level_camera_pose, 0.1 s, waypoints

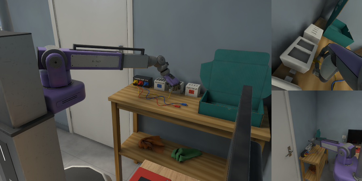R 253 504 1222, 4 97 23, 81 10 -57, 0, tips 16 36 104, 19 59 104, 7 32 70, -8 29 65, -17 31 57. Base. Camera 531, 0 38 93, 100 1 0
R563626556504597523581510443000t500500500i500500500m500500500r500500500l500500500 B500500500

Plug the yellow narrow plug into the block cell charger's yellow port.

R564626556504597522582509444000t505521484i505479483r499501500l501500501 B501501500
